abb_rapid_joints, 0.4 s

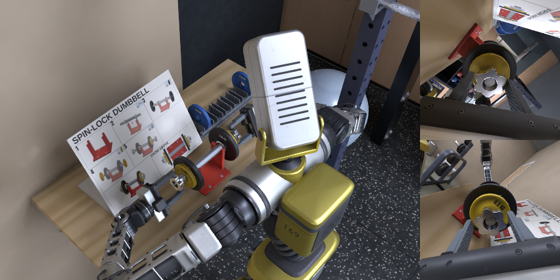R joints 4 56 -21 101 -34 71 -160, 345 -169 95, -3 100 0, 46 1 89, 66. L joints 37 68 -71 110 -7 48 0, 338 113 95, 3 -100 0, 51 2 86, 61. Torso joints 421. Base. Camera -318 631 1228, 47 -48 -75, -71 -70 0
T_ROB_R: MoveAbsJ [4.0,55.6,-21.3,100.8,-34.3,71.0,-160.2], vmax, fine, tool0;
T_ROB_R: g_MoveTo 65.8;
T_ROB_L: MoveAbsJ [36.6,68.1,-71.5,109.6,-7.4,48.3,-0.4], vmax, fine, tool0;
T_ROB_L: g_MoveTo 60.6;
Set_torso [421.4];
Set_base [0.0,0.0,0.0];

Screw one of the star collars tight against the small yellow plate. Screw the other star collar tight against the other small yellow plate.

T_ROB_R: MoveAbsJ [9.9,62.0,-32.6,101.2,-26.0,66.8,-118.8], vmax, fine, tool0;
T_ROB_R: g_MoveTo 42.4;
T_ROB_L: MoveAbsJ [30.1,67.1,-63.3,109.8,-12.2,48.7,-44.3], vmax, fine, tool0;
T_ROB_L: g_MoveTo 41.7;
